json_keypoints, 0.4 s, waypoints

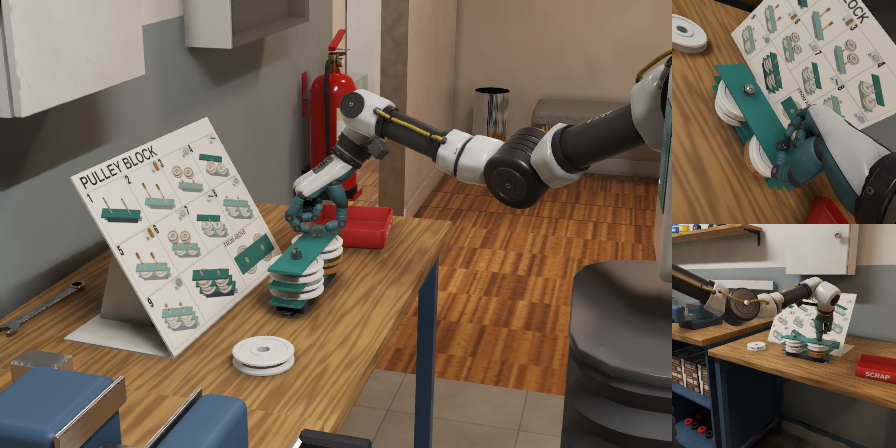R 594 -467 938, 0 0 -100, 88 47 0, 14, tips 17 27 106, 17 67 107, 6 43 74, -10 40 66, -22 39 60. Base. Camera 162 1005 1485, 25 -91 -33, -97 -26 0
{"arm": {"points": [593.9, -466.4, 1058.1, 579.1, -474.5, 938.1, 608.8, -458.7, 938.1], "thumb": [17.4, 26.7, 106.2], "index": [17.2, 67.3, 107.5], "middle": [6.1, 43.4, 74.3], "ring": [-9.7, 40.4, 65.9], "little": [-21.7, 39.3, 59.7]}, "base": [0.0, 0.0, 0.000]}

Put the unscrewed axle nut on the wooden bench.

{"arm": {"points": [595.1, -466.5, 1057.6, 583.7, -472.5, 937.6, 605.9, -460.7, 937.5], "thumb": [17.4, 30.7, 106.2], "index": [18.6, 58.9, 107.7], "middle": [6.0, 43.4, 74.0], "ring": [-9.8, 39.7, 65.8], "little": [-21.2, 38.5, 60.0]}, "base": [-0.1, -0.2, 0.000]}
